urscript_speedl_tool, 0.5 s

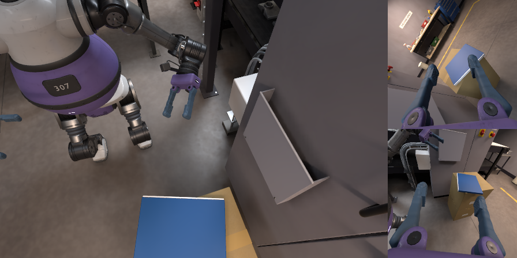R -532 587 294, 96 27 -6, -9 10 -99, 100. L -54 597 377, -25 30 -92, -80 48 37, 65. Camera 1599, 0 88 47, 100 0 0

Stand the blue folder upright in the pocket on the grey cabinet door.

speedl(in_tool([0.000, 0.000, 0.000, 0.00, 0.00, 0.00]), a=5) # right
rq_move(0) # right
speedl(in_tool([-0.131, 0.122, 0.154, 0.30, 0.05, 0.59]), a=5) # left
rq_move(89) # left
